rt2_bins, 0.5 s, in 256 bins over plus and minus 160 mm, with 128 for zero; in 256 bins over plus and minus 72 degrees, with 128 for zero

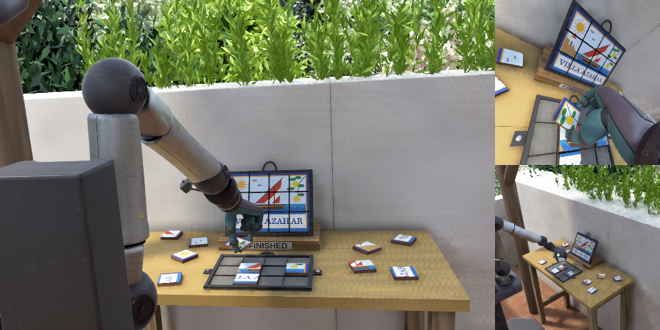R 484 -129 70, 7 -3 -100, 92 -39 8, 32, tips 15 13 124, 15 76 126, 6 45 63, -10 42 56, -22 42 51. Base. Camera -634 -350 500, 96 17 -20, 16 -98 -6

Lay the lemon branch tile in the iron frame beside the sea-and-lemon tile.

0 133 79 122 125 141 72 210 128 128 128 128 128 128 128 128 128 128 128 128 128 128 128 128 128 128
